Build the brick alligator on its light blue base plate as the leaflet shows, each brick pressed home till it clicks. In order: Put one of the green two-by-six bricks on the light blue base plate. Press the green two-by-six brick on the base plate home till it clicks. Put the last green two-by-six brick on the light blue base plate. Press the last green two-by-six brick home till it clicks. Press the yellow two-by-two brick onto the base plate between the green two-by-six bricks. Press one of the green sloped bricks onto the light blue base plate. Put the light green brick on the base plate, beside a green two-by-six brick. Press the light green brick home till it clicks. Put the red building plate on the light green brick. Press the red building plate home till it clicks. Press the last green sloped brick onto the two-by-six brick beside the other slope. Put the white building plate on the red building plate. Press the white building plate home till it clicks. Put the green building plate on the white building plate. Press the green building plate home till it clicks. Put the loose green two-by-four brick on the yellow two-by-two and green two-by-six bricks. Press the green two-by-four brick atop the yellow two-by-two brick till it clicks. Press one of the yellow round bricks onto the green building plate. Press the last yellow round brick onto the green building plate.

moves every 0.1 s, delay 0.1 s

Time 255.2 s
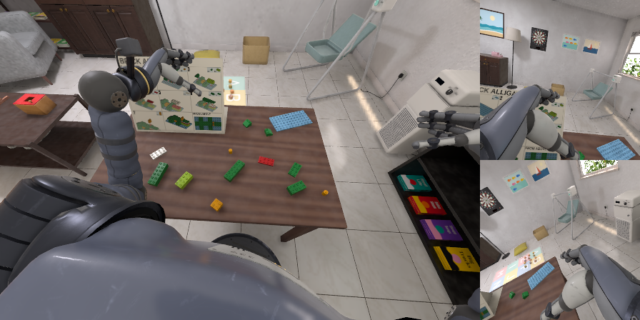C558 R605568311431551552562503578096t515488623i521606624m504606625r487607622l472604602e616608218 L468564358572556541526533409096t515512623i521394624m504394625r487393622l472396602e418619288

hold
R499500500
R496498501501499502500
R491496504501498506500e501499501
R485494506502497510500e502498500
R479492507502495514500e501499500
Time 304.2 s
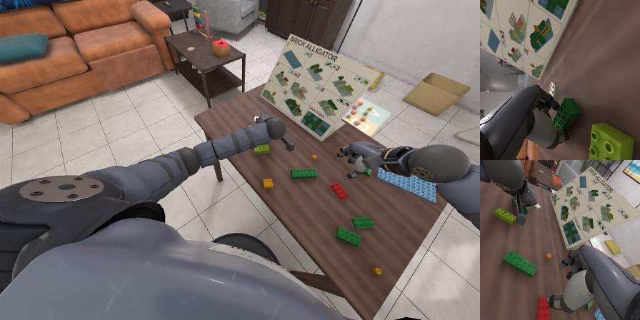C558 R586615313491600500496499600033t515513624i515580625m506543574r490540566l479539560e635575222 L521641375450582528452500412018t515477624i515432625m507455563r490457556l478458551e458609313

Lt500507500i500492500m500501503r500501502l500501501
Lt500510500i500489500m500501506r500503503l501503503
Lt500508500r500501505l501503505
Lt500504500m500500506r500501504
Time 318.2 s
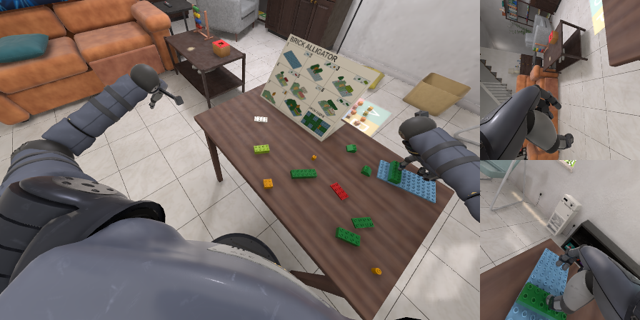C558 R661631318518598499583484447056t515511624i524582625m506582625r490540565l479539559e625576252 L413610389444582510481500402034t515487624i515420625m506456574r490460566l479461559e387581297

hold
R500503500
R500506500
R500507501
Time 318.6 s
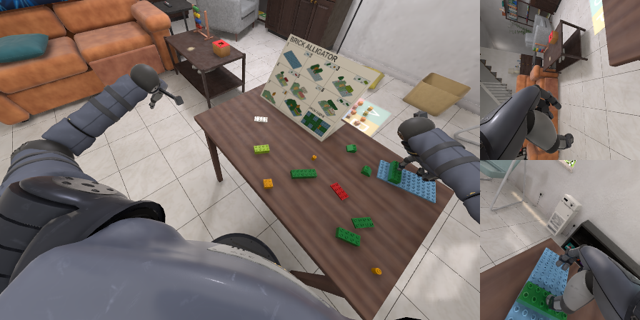C558 R661632318518598499583484447056t515511624i524582625m506582625r490541566l479539559e625577252 L413610389444582510481500402034t515487624i515420625m506456574r490460566l479461559e387581297

R500507501
R500510500
R500515499
R501520499t501498501
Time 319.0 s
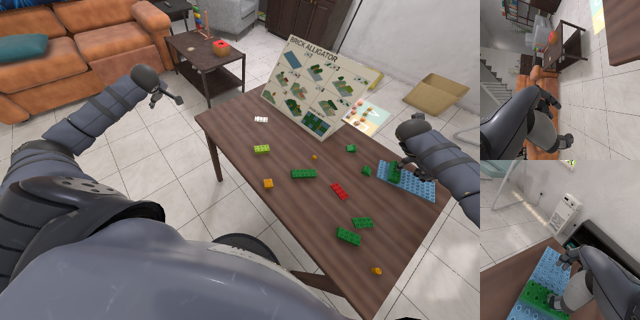C558 R661633319518598500583485447054t514513624i524582625m506582625r490541566l479539559e625578253 L414610389444582511481500402034t515487624i515420625m506456574r490460566l479461559e388581298

R502524498
R502523498
Rt502495501
Rt502493501
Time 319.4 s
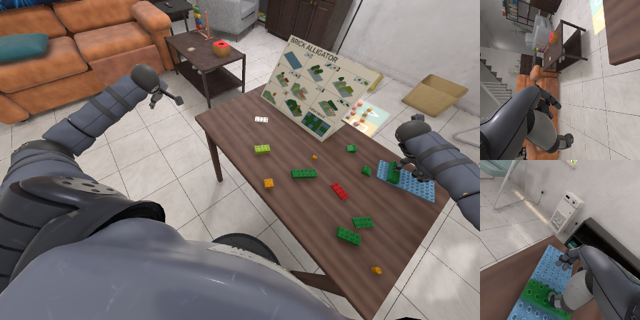C558 R661634319516599502583487446051t514516624i524582625m506582625r490541566l479539559e626579254 L414610389444582511481500402034t515487624i515420625m506456574r490460566l479461559e388581298

Rt502492501
R502519498
R501507499498500499500t503491502e501498500
R499494500500500499500t503491502
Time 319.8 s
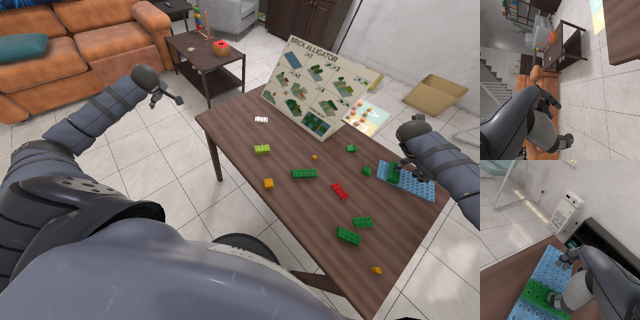C558 R661634319515599502584488446052t515515624i524582625m506582625r490541566l479539559e626577253 L414610389444582511481500402034t515487624i515420625m506456574r490460566l479461559e388581298

R497487502500498499500t502490501
R493484501500495499500t500497500
R485484500500491499500t499503499
R480486499499486500500t498505499
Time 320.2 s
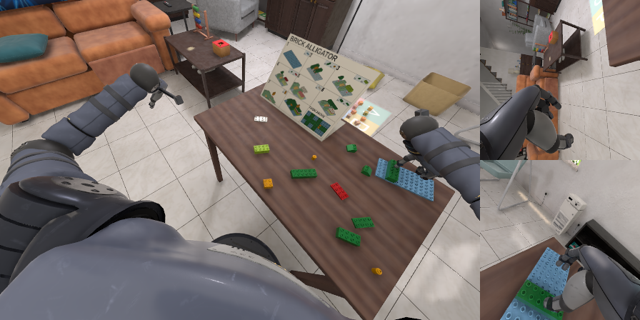C558 R658629319516599503586488451061t517506625i524582625m506582625r490541566l479539559e627576250 L413609389444582510482500402034t515487624i515420625m506456574r490460566l479461559e387581297

R477490500499483501500
R474492500499482501500
R472493500499481501500
R472494501499481501500
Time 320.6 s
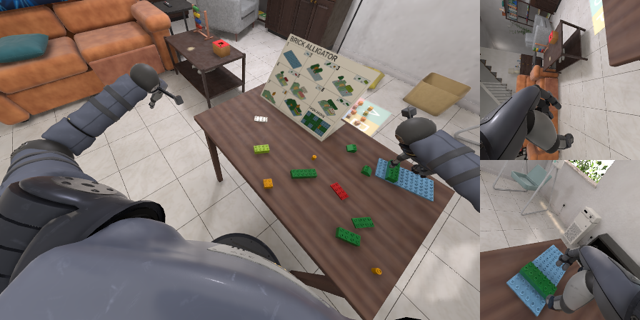C558 R645624319513599506597488479056t515511624i524582625m506582625r490541566l479539559e631574243 L413609389444582510482500402034t515487624i515420625m506456574r490460566l479461559e387581297

R472496501499481501500e505494490
R473497500499481501500
R472497500499481502500
R471498501499482502500
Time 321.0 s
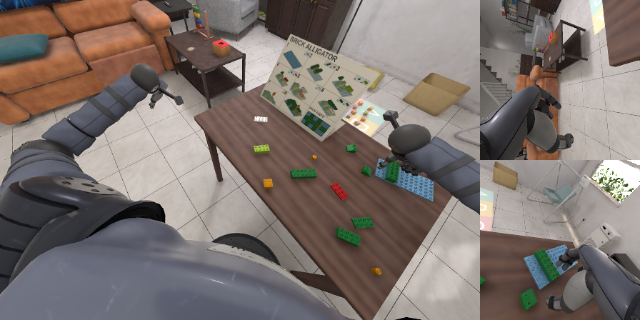C558 R635623319510599508599489504056t515511624i524582625m506582625r490541566l479539559e632572239 L413610389444582510481500402034t515487624i515420625m506456574r490460566l479461559e387581297

R471498501499482501500
R471498501499481501500
R471499501499481501500
R471500500499481502500
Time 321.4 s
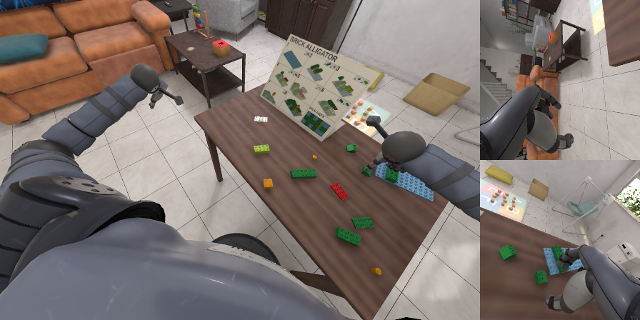C558 R622622320506599508594491532056t515511624i524582625m506582625r490541566l479539559e633572237 L413610389444582510481500402034t515487624i515420625m506456574r490460566l479461559e387581297

R470500500499481502500e502496497
R470500501499481501500
R471501501500482501500
R471501501500482502500
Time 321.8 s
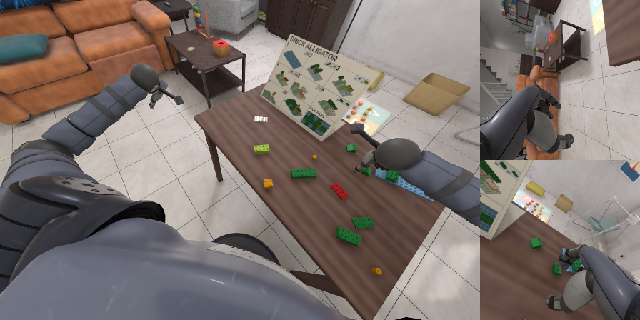C558 R607622320502600508580493560056t515511624i524582625m506582625r490541566l479539559e634571235 L413609389444582510481500402034t515487624i515420625m506456574r490460566l479461559e387581297

R471502501499481502500
R471502501499481501500
R471503501499481501500
R471504501499481501500
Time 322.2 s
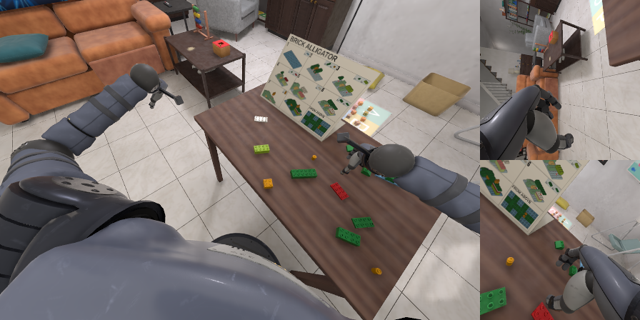C558 R595623320498600507562496578056t515511624i524582625m506582625r490541566l479539559e633572235 L413609389444582510481500402034t515487624i515420625m506456574r490460566l479461559e387581297

R471504501500481501500e499499504
R472504501500481502500
R472505501499481502500
R472506501499482501500
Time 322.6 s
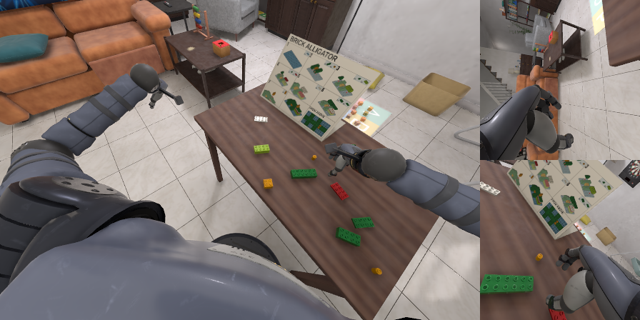C558 R583625321495600505537497593056t515511624i524582625m506582625r490541566l479539559e633572237 L413609389444582510481500402034t515487624i515420625m506456574r490460566l479461559e387581297

R473508501499482501500
R474510501499481502500
R476512501500482501500
R478514501500485501500
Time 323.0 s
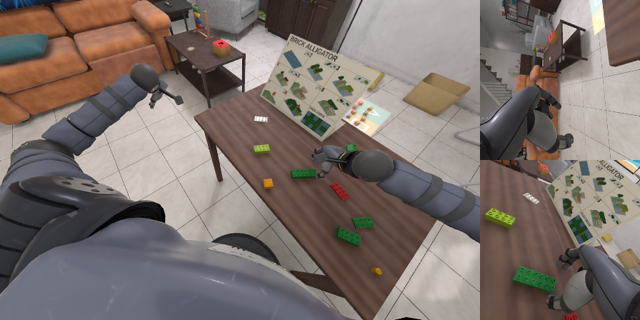C558 R569629321492600501506499600056t515511624i524582625m506582625r490541566l479539559e631574241 L413609389444582510481500402034t515487624i515420625m506456574r490460566l479461559e387581297

R484515501500489501500
R492514501500494501500e498502504
R497508500e499500502
R499502500500499500500
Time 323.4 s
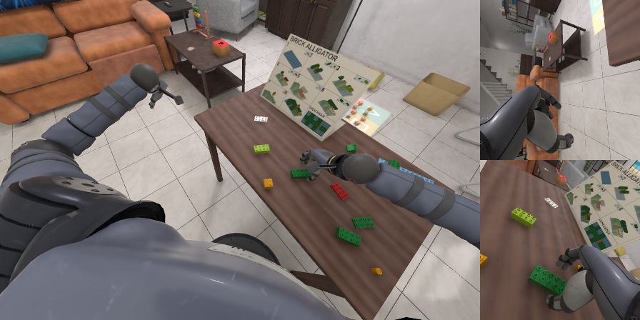C558 R565634321491600500495500600056t515511624i524582625m506582625r490541566l479539559e630576243 L413609389444582510481500402034t515487624i515420625m506456574r490460566l479461559e387581297

hold
hold
R500505500t500504500i500496500m500496500
R500510500t500505500i500495500m500495500
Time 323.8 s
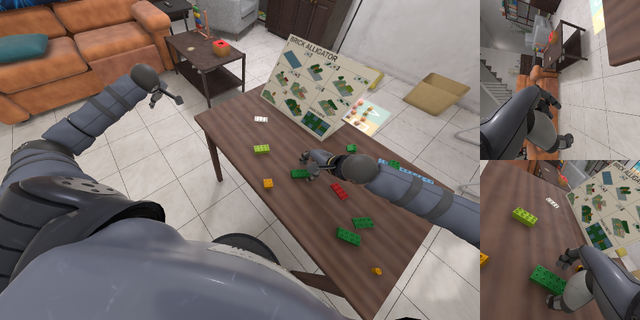C558 R565635321491600500495500600056t515511624i524582625m506582625r490541566l479539559e630576243 L413609389444582510481500402034t515487624i515420625m506456574r490460566l479461559e387581297

R500511500i500495500m500495500
R500509500t500504500i500495500m500495500
R500506500t500504500i500495500m500495500
R500503500t500504500i500495500m500495500
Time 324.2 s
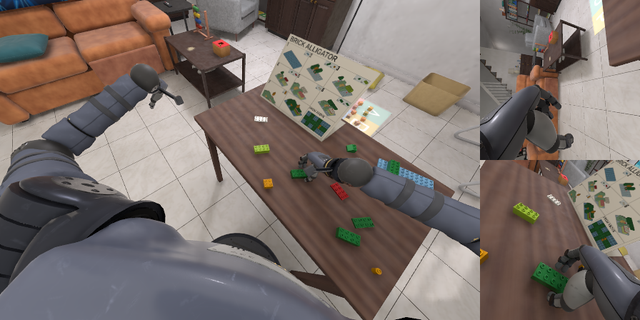C558 R564640321491600500495500600043t515517624i524574625m506575625r490541566l479539559e629578243 L413609389444582510481500402034t515487624i515420625m506456574r490460566l479461559e387581297

Rt500504500i500495500m500495500
Rt500504500i500495500m500495500
Rt500504500i500495500m500495500
Rt500505500i500495500m500495500
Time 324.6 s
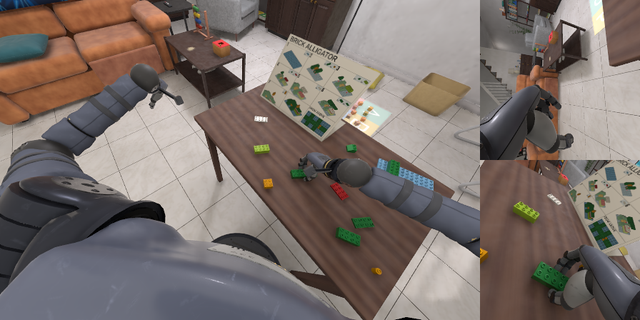C558 R564640321491600500495500600032t515522624i524568625m506569625r490541566l479539559e629578243 L413609389444582510481500402034t515487624i515420625m506456574r490460566l479461559e387581297

Rt500505500i500494500m500495500
Rt499500500i500499500m500498500
Rt501512497i499494498m500495498r500500499
Rt502525492i498489496m500490495r500500497l500501498
Rt503534488i497484495m499486494l501500497
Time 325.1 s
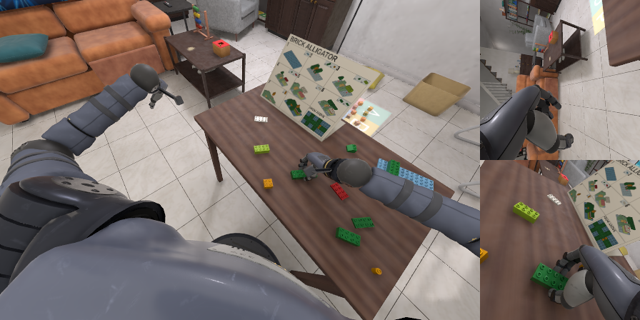C558 R564640321491600500495500600027t515523624i524565625m506566625r490541565l479539559e629578243 L413609389444582510481500402034t515487624i515420625m506456574r490460566l479461559e387581297

Rm499486494r500500497l501500497
R500499500500501500500i498483495m499485494r500500497l501500498
R501495500i498483494l500500498
R502490499500501500500r500500497l500500498
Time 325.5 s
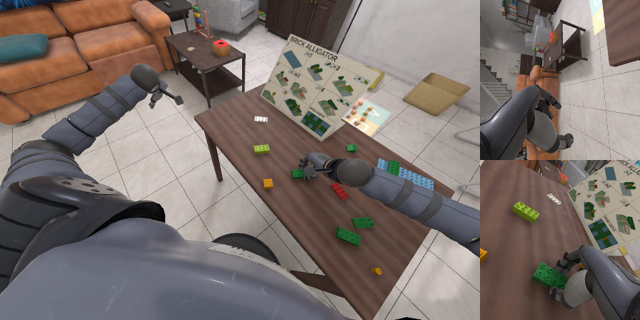C558 R565639321491600500496500600025t515525624i524565626m505566625r490540561l479539556e629578243 L413609389444582510481500402034t515487624i515420625m506456574r490460566l479461559e387581297

R505487499500504500500
R509486499500506500500r500501497l500501498
R513486499500508500500
R515487499500510500500
